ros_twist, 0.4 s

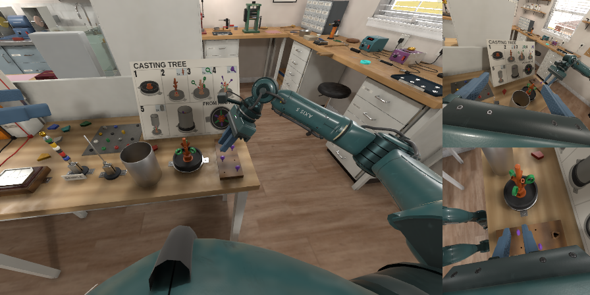R 488 -106 97, 3 53 -85, 100 -4 0, 24. L 452 277 313, 70 -65 -29, -68 -73 2, 110. Base. Camera 109 -18 462, 70 -15 -70, -21 -98 0

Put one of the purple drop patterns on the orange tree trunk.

right_twist: {linear: {x: -0.003, y: -0.009, z: -0.057}, angular: {x: 0.06, y: 0.00, z: -0.07}}
right_gripper: {position: 0.024}
left_twist: {linear: {x: 0.000, y: 0.000, z: 0.000}, angular: {x: 0.00, y: 0.00, z: 0.00}}
left_gripper: {position: 0.110}
cmd_vel: {linear: {x: 0.000, y: 0.000}, angular: {z: 0.000}}
